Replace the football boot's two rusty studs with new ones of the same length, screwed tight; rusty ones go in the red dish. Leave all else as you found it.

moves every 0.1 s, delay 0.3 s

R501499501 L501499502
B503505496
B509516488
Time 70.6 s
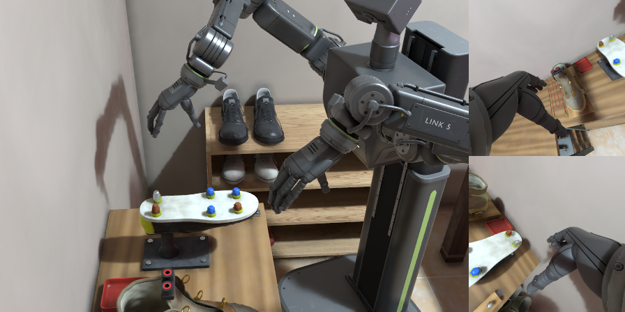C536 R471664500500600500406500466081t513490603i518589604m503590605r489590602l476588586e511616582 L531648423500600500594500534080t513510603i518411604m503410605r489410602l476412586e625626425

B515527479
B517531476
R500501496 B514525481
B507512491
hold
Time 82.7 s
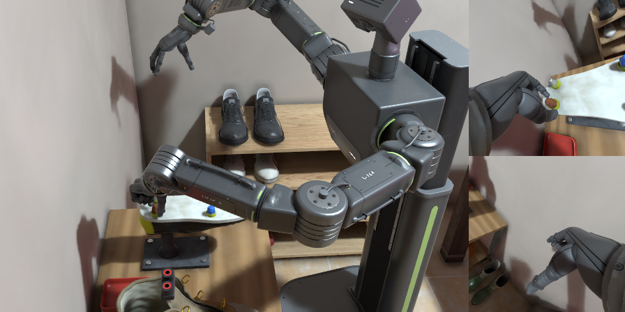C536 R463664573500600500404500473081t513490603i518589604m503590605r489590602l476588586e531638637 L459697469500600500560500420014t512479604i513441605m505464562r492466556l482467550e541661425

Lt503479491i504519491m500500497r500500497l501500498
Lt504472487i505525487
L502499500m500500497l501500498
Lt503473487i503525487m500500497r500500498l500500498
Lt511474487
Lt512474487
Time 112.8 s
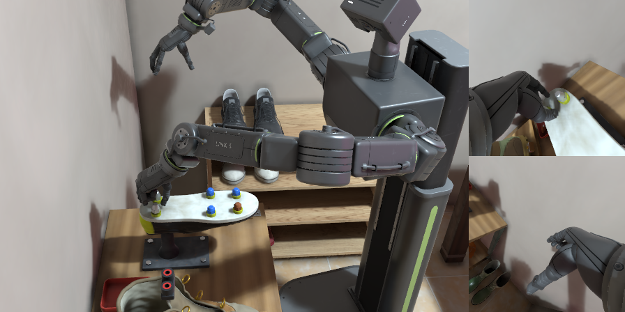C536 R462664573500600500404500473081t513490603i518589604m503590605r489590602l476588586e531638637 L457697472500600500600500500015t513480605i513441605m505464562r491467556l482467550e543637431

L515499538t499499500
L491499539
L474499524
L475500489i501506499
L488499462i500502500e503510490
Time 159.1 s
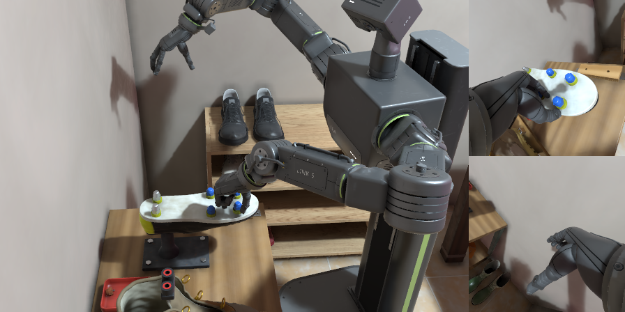C536 R463664572500600500404500472081t513490603i518589604m503590605r489590602l476588586e531638637 L505697467500600500589500455017t514482605i512441606m506463562r492466555l482467550e579638406

L478500519i502507499e470489516
L468500486e487499505
L481500465e510508493
L506500461i500499500
L525500479t492495499
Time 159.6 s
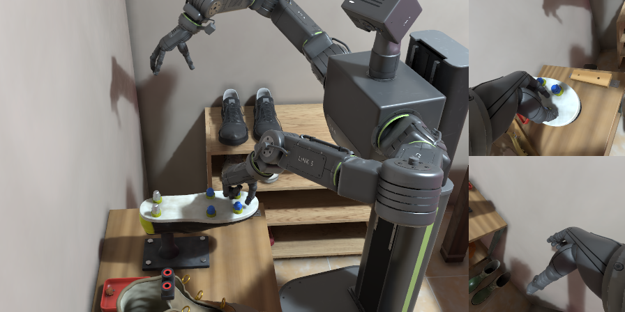C536 R463664573500600500404500473081t513490603i518589604m503590605r489590602l476588586e531638637 L505697477500600499589499455016t512481605i513441605m506463562r492466555l482467550e573635409

L533500513t496496499
L521499535t499499500
L497499540e468483518
L478500519i501508499e470489516
L469500486i500503500e487500505
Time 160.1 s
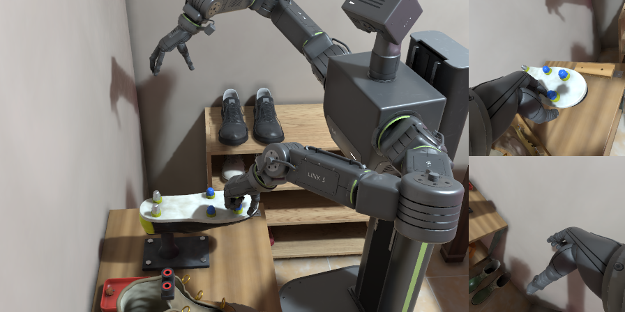C536 R463664572500600500404500473081t513490603i518589604m503590605r489590602l476588586e531638637 L509697472500600500589500455019t512480604i512434606m506463562r492466555l482467550e578637406

L481500464i500501500e510510492
L506500461e530515483
L525500479t492496499e531511485
L533500513t496496499
L521499535t499499500
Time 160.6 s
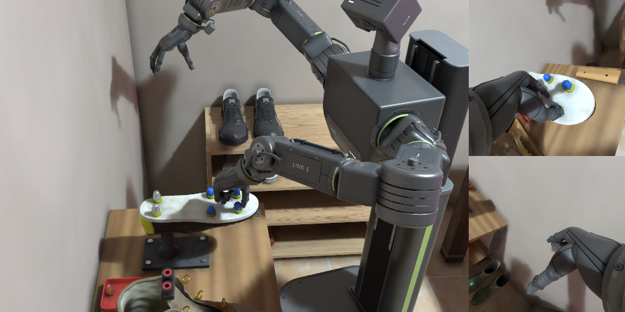C536 R463664573500600500404500473081t513490603i518589604m503590605r489590602l476588586e531638637 L502697471501600500589499455021t520486605i513441605m506463562r492466555l482467550e573636409

L497500540t499500500
L478500519i502507499
L469500486i500502500
L481500464e511509492
L506500461e530512484
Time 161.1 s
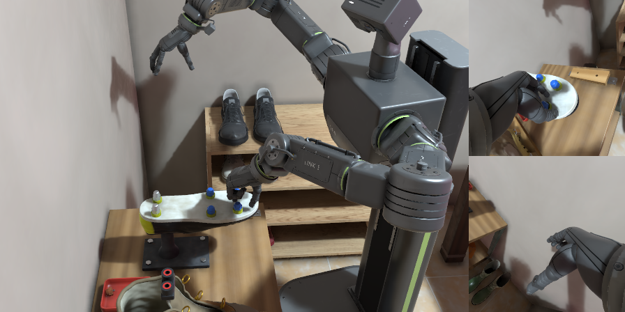C536 R463664573500600500404500473081t513490603i518589604m503590605r489590602l476588586e531638637 L506697478500600499589500455016t513480605i513441605m506463562r492466555l482467550e572635409

L524500480t492496500e530509486
L533500514t495497500e513499496
L521499535t499499500e488489508
L497499539e468484518
L478500519i501507499e470490515
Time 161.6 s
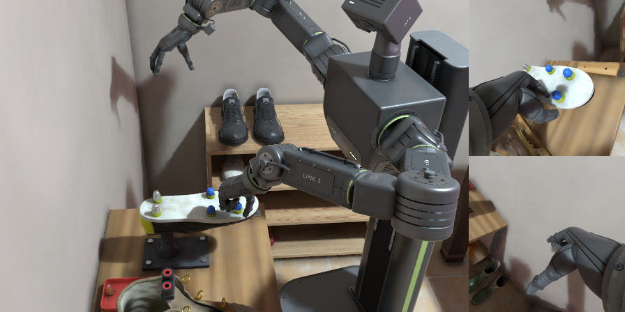C536 R463664572500600500404500472081t513490603i518589604m503590605r489590602l476588586e531638637 L507697469500600500589500455017t513481605i512440606m506463562r492466555l482467550e580638405

L469500486e487502504
L481500464i500501500e511511491
L506500461e530515483
L525500480t492496499e530511485
L534500513t495496499e513500496
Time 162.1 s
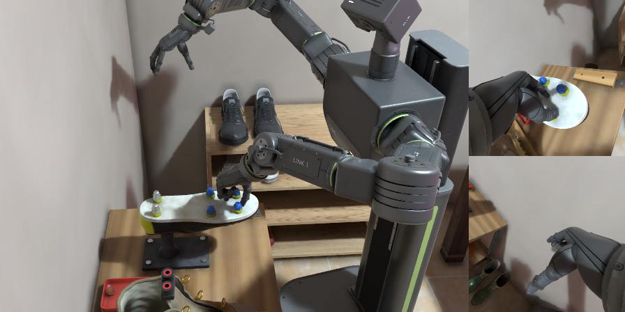C536 R463664573500600500404500473081t513490603i518589604m503590605r489590602l476588586e531638637 L502697473501600500589499455019t523484605i512441605m506463562r492466555l482467550e573636409

L521499535t498499500e488489508
L497500539i501501500e468485518
L478500519i502508499e470491515
L468500486i500502500e487502504
L481500465e510510492
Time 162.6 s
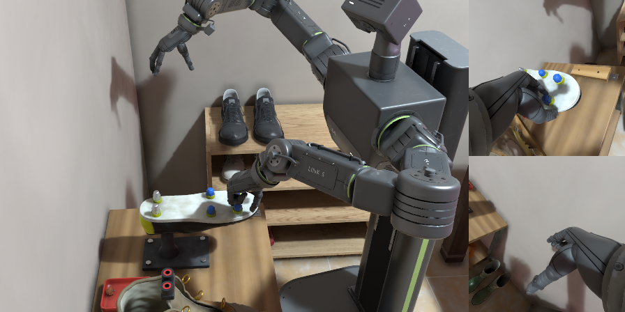C536 R463664572500600500404500473081t513490603i518589604m503590605r489590602l476588586e531638637 L509697474500600500589500455017t512480604i512437606m506463562r492466555l482467550e578637406

L506500461e530514483
L525500480t492496499e530511485
L533500513t496496499e513500495
L521499535t499499500e488489508
L497500539e468485518
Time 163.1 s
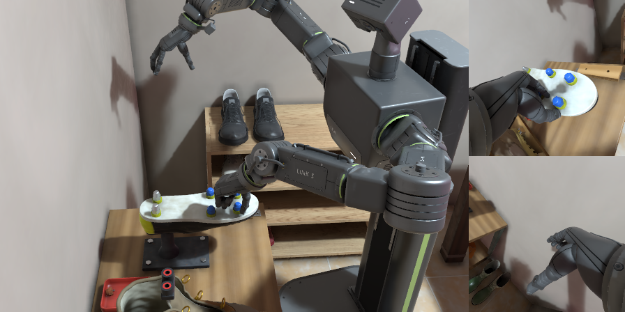C536 R463664572500600500404500472081t513490603i518589604m503590605r489590602l476588586e531638637 L505697468500600500589500455017t513481605i512441606m506463562r492466555l482467550e579638406

L478500519i502507499e470491515
L469500486e487502504
L477500467e506509494
L497500469e516510490
L510500484t492496499i500499500e516506492
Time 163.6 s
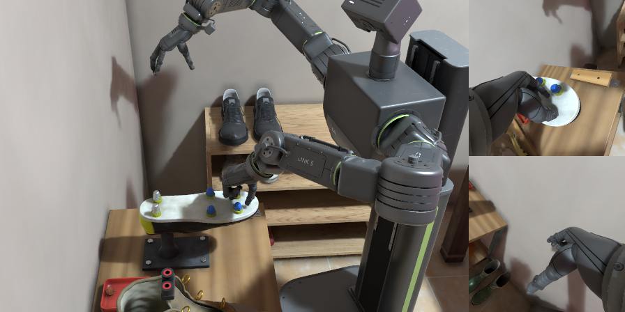C536 R463664573500600500404500473081t513490603i518589604m503590605r489590602l476588586e531638637 L505697477500600499589499455016t512481605i513441606m506463562r492466555l482467550e572635409

L515500503t493494499
L513500513500502500500t498498499
L508499512500504500500t499500500
L504499506500504500500
L502499501500503500500
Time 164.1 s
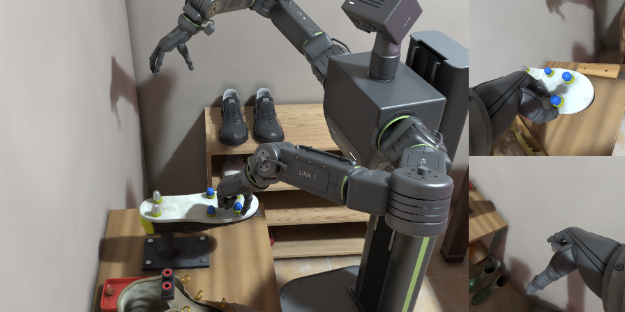C536 R463664572500600500404500473081t513490603i518589604m503590605r489590602l476588586e531638637 L505697471500600500589500455015t512480604i513441605m506463562r492466555l482467550e576637407

hold
hold
hold
L501499499500498501500t500497500i499502500
L500500498500497500500t501492500i500508500
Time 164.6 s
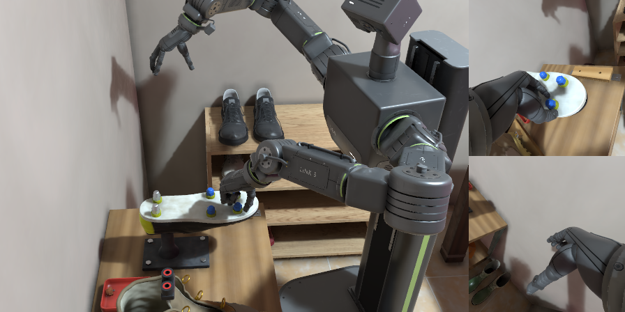C536 R463664573500600500404500473081t513490603i518589604m503590605r489590602l476588586e531638637 L505697472500600500587500451016t512481604i513441605m506463562r492466555l482467550e576637407

L500500497500498500500t500497499i500503499
L500500498500500500500t501487496i502513496m500500499r500500498l501500499
Lt500497500i500504500m500500501r500501500l500501500
L501499500500504500500t500502501i500498501
L501499500500521500500t501490497i501509497m500500499r500500499l500500499
L501500500500541500500t502478490i503521490m500500497r500500498l501500498e494524494
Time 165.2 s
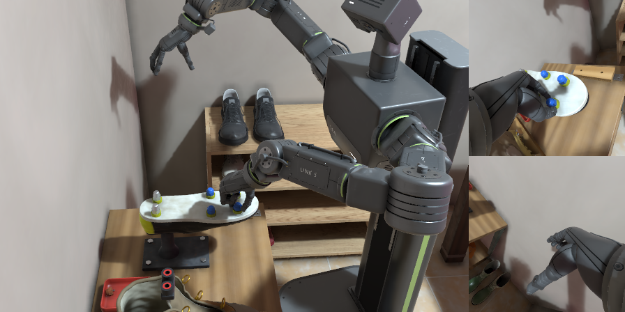C536 R463664573500600500404500473081t513490603i518589604m503590605r489590602l476588586e531638637 L505697472500600500588500453006t513474603i513448604m506463562r492466555l482467549e576637407

L500500500500557500500t503472487i505526487r500500497
L501500501501565500500t503474488m500500497l501500498
L501499502501568501500i496526486m500500497r500500498l501500498
L500499501502565500500t503475488r500500498e461519514
L500499501502547500500m500500497r500500498l500500498
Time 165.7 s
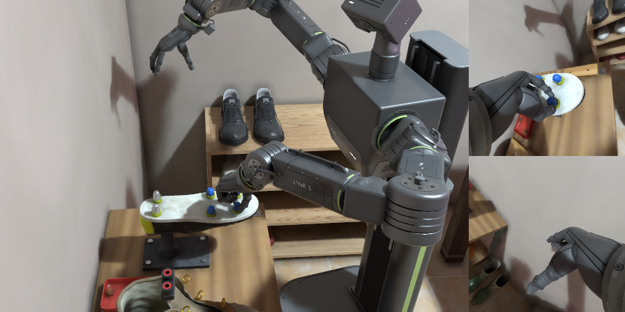C536 R463664573500600500404500473081t513490603i518589604m503590605r489590602l476588586e531638637 L505697472501600498559498419003t513472603i519448605m506463560r492467553l482467548e573645406

L501499501502526500500t498475488r500500498
hold
Lt495475488m500500498r500499498l500499498
hold
hold
